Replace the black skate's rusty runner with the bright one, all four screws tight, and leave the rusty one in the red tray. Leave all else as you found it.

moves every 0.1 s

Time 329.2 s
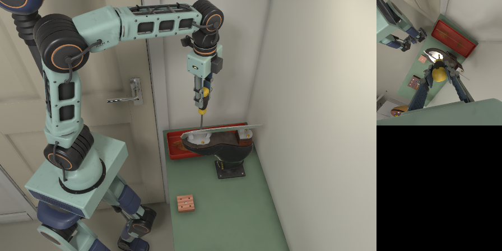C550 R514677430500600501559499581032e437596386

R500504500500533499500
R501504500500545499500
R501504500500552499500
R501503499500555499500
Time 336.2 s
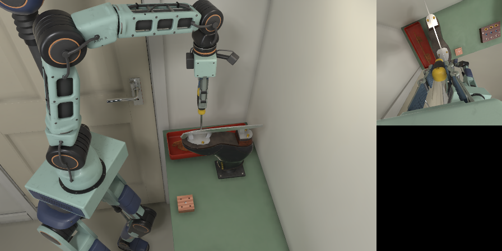C550 R514677430500600500494500400032e436596390

R501502500500555499500
R501502500500557499500
R501502500500555499500
R501502500500555499500
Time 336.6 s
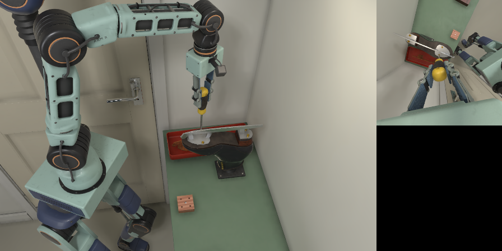C550 R514677430499600500422500437032e436596391

R501502500500555499500
R501502500500552499500
R501502500500532500500
R501502500500512500500
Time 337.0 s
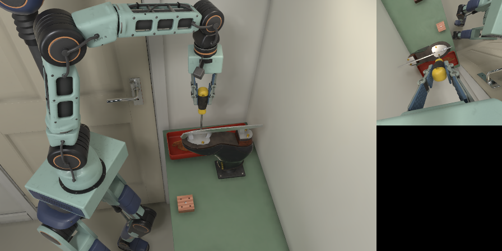C550 R514678430499600500400499500032e436596391

R500502500
hold
R500502500500503499500
R500502500500517500500
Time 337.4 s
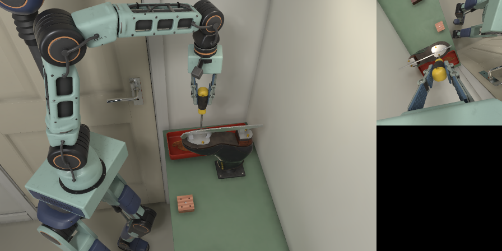C550 R514678430500600500400500503032e435596391

R501502500500533500500
R501502500500540500500
R500502500500538499500
R500502500500524499500
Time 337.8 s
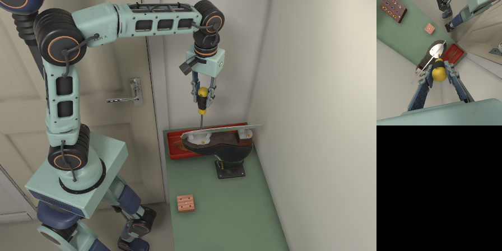C550 R514678430500600500415499553032e435596392

R501502500500509500500
R501502500
hold
hold
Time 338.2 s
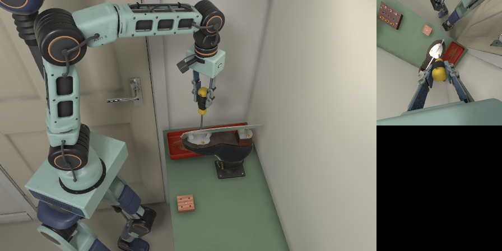C550 R514678430499600501419499559032e435596392

R500499500
R500498500500496500500
R500497500500478500500
R499499501499459500500
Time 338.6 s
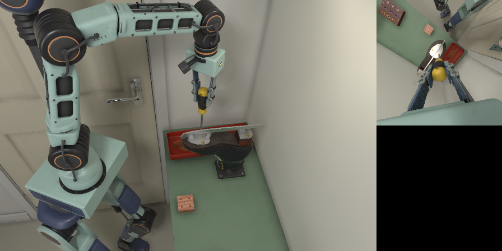C550 R514677430499600501411499546032e435596392

R499500501499450500500
R500500500500447500500
R500500499500447501500
R500500500500446501500
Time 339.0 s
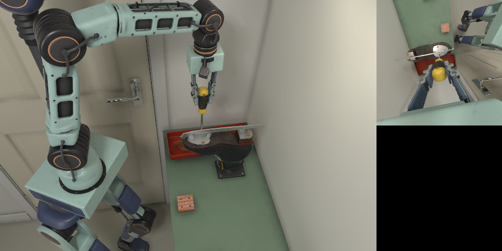C550 R514677430500600500405499470032e435596391

R500500500500447501500
R499500500500454500500
R499502500500471500500
R500504500500493500500
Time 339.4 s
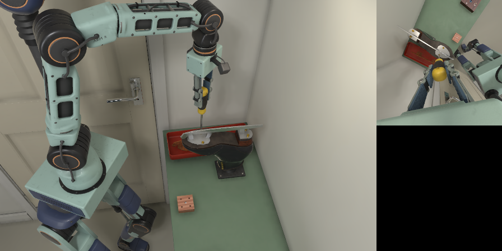C550 R514677431500600500442500418032e435596391

R501504500500516500500
R501503500500534500500
R501502500500542500500
R500502500500541500500
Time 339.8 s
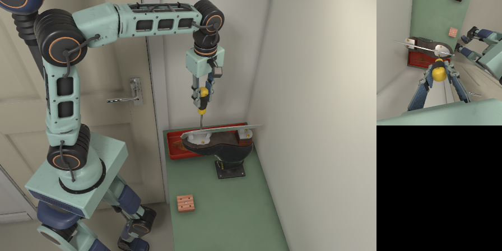C550 R514678431499600500415499448032e436596391

R500502500500525499500
hold
R501502500500503500500
R501502500
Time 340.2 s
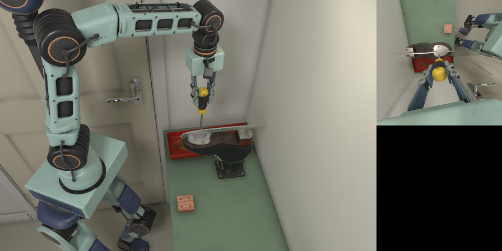C550 R514678431499600500406499467032e436596391

R500502500500504500500
R500502500500519500500
R500502500500531500500
R500502500500524500500
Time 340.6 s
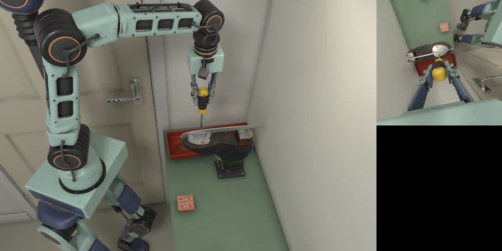C550 R514678431499600500401499489032e436596391

hold
hold
hold
R500498500500499500500
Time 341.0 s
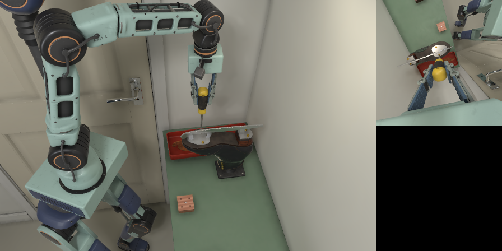C550 R514678431499600500400499495032e435596391

R500494500500495500500
R499491500500489499500
R499491499500482499500
R503492500500472499500
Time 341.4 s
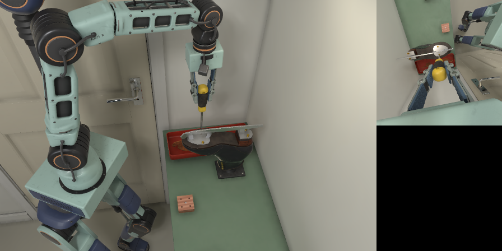C550 R514674430501600500404501473032e434596391

R508494501499464499500
R514497501499460500500
R518499501499458500500
R519500501499458500500
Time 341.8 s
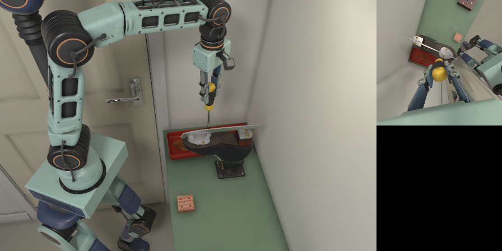C550 R521673431501600500437501422032e439597391

R519500502499457500500e521506496
R519500502499458500500
R520500500499457500500
R519500501499458500500
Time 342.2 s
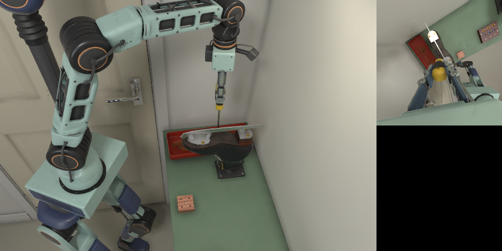C550 R529673431502600499497500400032e448600390

R519500502499457500500
R519500501499458500500
R520500501499457500500
R519500502499457500500
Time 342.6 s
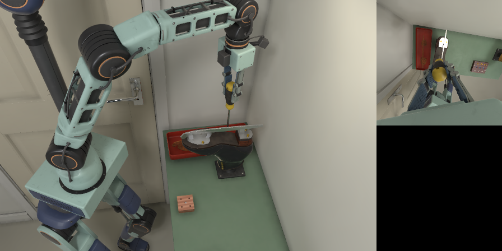C550 R537673432502600499558498419032e457604389

R520500502499457500500
R520500502499457500500
R519500501499458500500
R519500501499458500500
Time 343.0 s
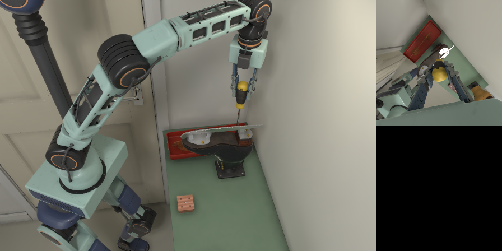C550 R546673432502600500596498471032e467610388

R520500502499458500500
R518500502499460500500
R515501502499464500500
R509504501499474500500
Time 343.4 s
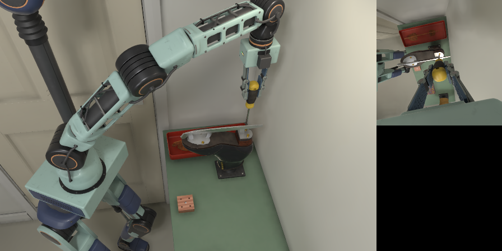C550 R553674433502600500596498527032e475616389

R504506501500485500500
R501504500500493499500
hold
hold
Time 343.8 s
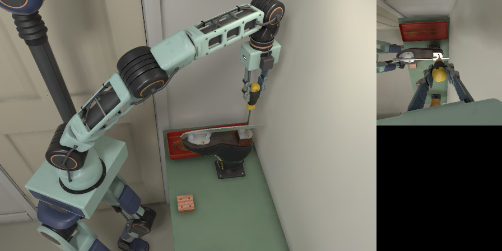C550 R554675433503600500593497536032e476617388

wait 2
R499500501
R499501501500500501500
R500502501
R501503500
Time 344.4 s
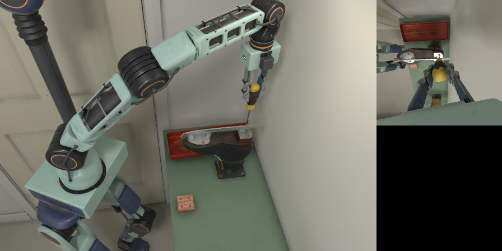C550 R554676433502600500593498536032e477617389

R500504500
R500503500500502500500
R500503499500510500500
R500503499501518500500
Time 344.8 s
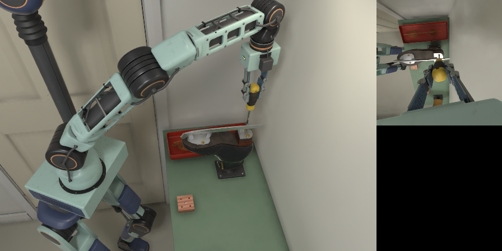C550 R554676433502600500596498530032e476617389

R500502500501522500500
R500502500500524500500e500500501
R500502501500528500500
R500502500501533500500
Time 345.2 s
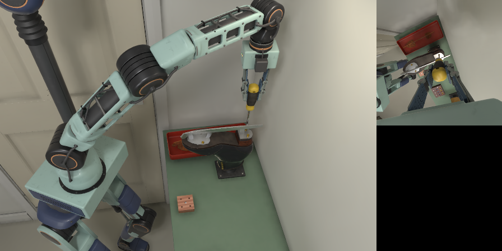C550 R554676433503600500600497493032e476616389

R500502500501542500500
R500502500501551500500
R500502500501555500500
R500502500501554500500
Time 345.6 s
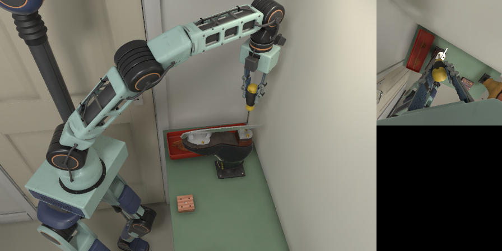C550 R554677433502600500571499430032e474615392

R500502501501556500500
R500502501501556500500
R500501501501555500500
R500501500501554500500
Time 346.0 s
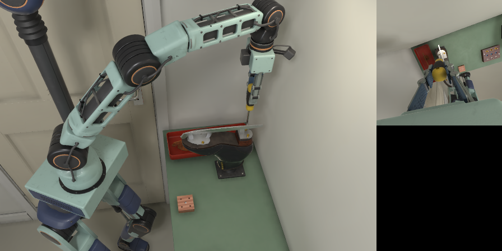C550 R554677433502600500496500400032e472614396

R500501500501556500500
R500501500501555500500
R500501501501555500500
R500501501501555500500
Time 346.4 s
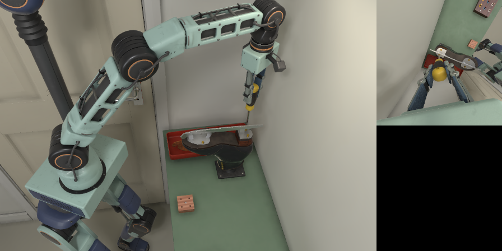C550 R554677434502600501422502437032e471614399

R501501500501554500500e500501504
R501501500501555500500
R501501500501554500500
R500501500501553500500
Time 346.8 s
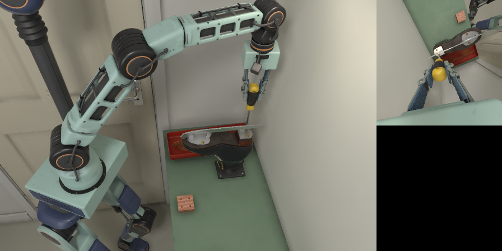C550 R554677434502600501401501514032e470614401

R500501500501546500500
R500501500501535500500
R500501500500520500500
hold
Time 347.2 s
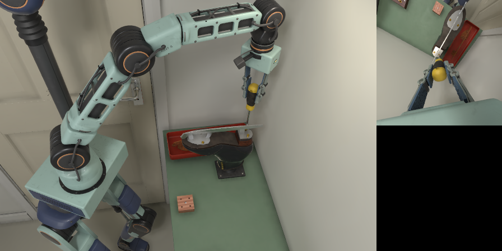C550 R554677434502600501422501562032e469613403

hold
hold
R500499500
R500498500500495501500
R500498500500482500500
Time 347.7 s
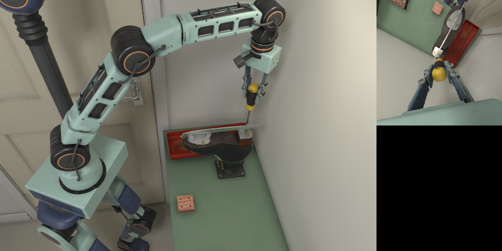C550 R554677434502600501421501561032e469614403

R500499500500468500500
R500499500499456500500
R500500500499450500500
R499500500499447500500
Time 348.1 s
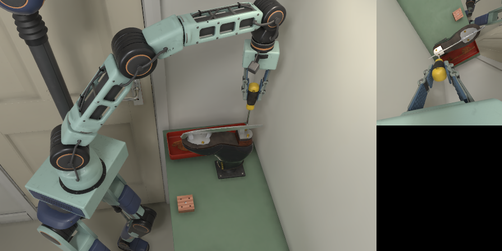C550 R554676434502600501400502503032e470614401

R499500500499446500500
R500500500498445500500
R500500500498446501500
R500500500499446501500
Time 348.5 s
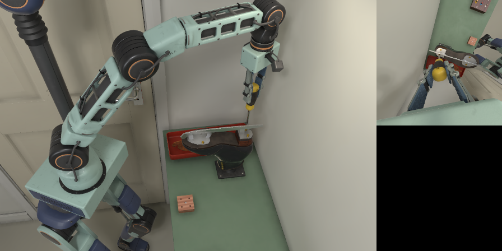C550 R554676434501600500430501429032e472614399

R500500499499446500500
R499499499499446500500
R500499499499445500500e504502490
R500501500498445501500
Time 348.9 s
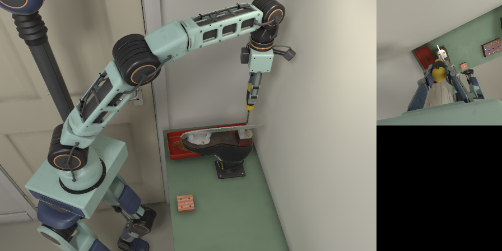C550 R554676433502600500506500400032e473615395

R500501500498446501500
R500500500499445500500
R501500499499447500500
R500500499499446500500
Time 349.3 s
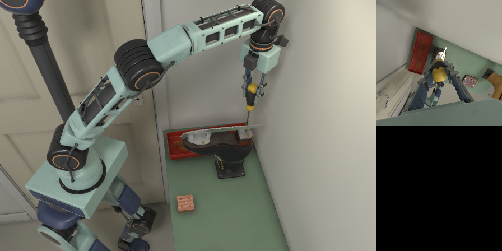C550 R554676433502600500577498437032e474616392

R500500500498445501500
R501500500498446500500
R501500500499446500500e506504490
R500501500499447501500
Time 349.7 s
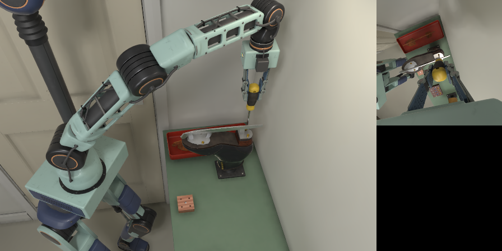C550 R554676433503600500599497514032e476617389

R501500500499446501500
R501500500499453500500
R500501501499462500500
R500503500499478500500
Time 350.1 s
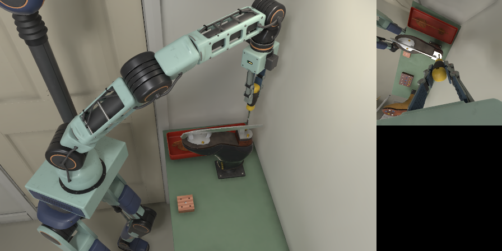C550 R554676433502600501565498576032e478619386

R500504500500496500500
R500504500500516500500
R500504500501533500500
R500504500501544500500
